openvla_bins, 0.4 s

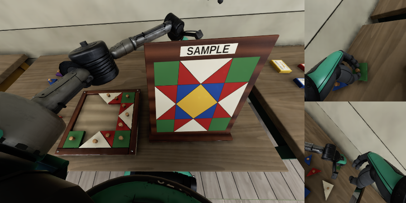R 202 -330 316, 6 54 84, -27 -80 54, 29, tips 15 25 124, 24 69 125, 6 69 125, -10 40 66, -21 39 60. L 167 -265 598, 6 53 84, -56 72 -41, 16, tips 15 -31 125, 24 -62 126, 6 -62 126, -10 -40 66, -22 -39 59. Base. Head 14 45. Camera 402, -5 -54 -84

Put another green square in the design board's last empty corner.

128 128 128 128 128 128 78 128 128 128 128 128 128 128 128 128 128 128 128 128 128 128 128 129 130 128 128 128 0 128 123 127 128 133 128 128 132 128 128 128 128 128 128 128 128 128 128 128 128
